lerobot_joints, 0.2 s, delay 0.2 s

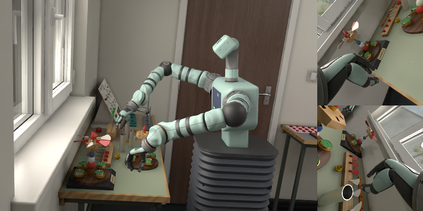R joints 102 50 -110 96 38 -20 70, 593 -63 147, 31 6 -95, 59 77 24, 13, tips 13 20 105, 13 57 106, 5 36 62. L joints 61 92 -74 104 97 -33 13, 499 377 113, 0 0 -100, -91 42 0, 19, tips 13 -24 105, 20 -55 105, 5 -55 105. Torso joints 242. Base. Camera 532 1634 689, -8 -97 -23, -99 6 9
{"right_j1.pos": 101.5, "right_j2.pos": 49.9, "right_j3.pos": -109.8, "right_j4.pos": 95.9, "right_j5.pos": 38.1, "right_j6.pos": -20.0, "right_j7.pos": 69.5, "right_grip.pos": 17, "right_thumb_x.pos": 12.9, "right_thumb_y.pos": 20.4, "right_thumb_z.pos": 104.6, "right_index_x.pos": 12.9, "right_index_y.pos": 56.7, "right_index_z.pos": 105.5, "right_middle_x.pos": 4.9, "right_middle_y.pos": 36.2, "right_middle_z.pos": 62.1, "left_j1.pos": 60.9, "left_j2.pos": 91.6, "left_j3.pos": -74.4, "left_j4.pos": 104.3, "left_j5.pos": 96.6, "left_j6.pos": -32.5, "left_j7.pos": 12.6, "left_grip.pos": 23, "left_thumb_x.pos": 12.8, "left_thumb_y.pos": -23.8, "left_thumb_z.pos": 104.8, "left_index_x.pos": 19.8, "left_index_y.pos": -55.4, "left_index_z.pos": 105.4, "left_middle_x.pos": 5.5, "left_middle_y.pos": -54.9, "left_middle_z.pos": 105.2, "t1.pos": 241.6, "forward.pos": 0.0, "left.pos": 0.0, "turn_left.pos": 0.0}

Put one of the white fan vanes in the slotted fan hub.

{"right_j1.pos": 111.7, "right_j2.pos": 43.5, "right_j3.pos": -131.4, "right_j4.pos": 81.4, "right_j5.pos": 35.1, "right_j6.pos": 13.1, "right_j7.pos": 54.6, "right_grip.pos": 11, "right_thumb_x.pos": 12.9, "right_thumb_y.pos": 23.5, "right_thumb_z.pos": 104.1, "right_index_x.pos": 12.9, "right_index_y.pos": 53.1, "right_index_z.pos": 105.0, "right_middle_x.pos": 4.9, "right_middle_y.pos": 36.2, "right_middle_z.pos": 62.8, "left_j1.pos": 60.9, "left_j2.pos": 91.6, "left_j3.pos": -74.4, "left_j4.pos": 104.3, "left_j5.pos": 96.6, "left_j6.pos": -32.5, "left_j7.pos": 12.7, "left_grip.pos": 23, "left_thumb_x.pos": 13.0, "left_thumb_y.pos": -23.7, "left_thumb_z.pos": 104.8, "left_index_x.pos": 19.8, "left_index_y.pos": -55.5, "left_index_z.pos": 105.6, "left_middle_x.pos": 5.5, "left_middle_y.pos": -55.1, "left_middle_z.pos": 105.5, "t1.pos": 241.6, "forward.pos": 0.0, "left.pos": -0.1, "turn_left.pos": 0.0}
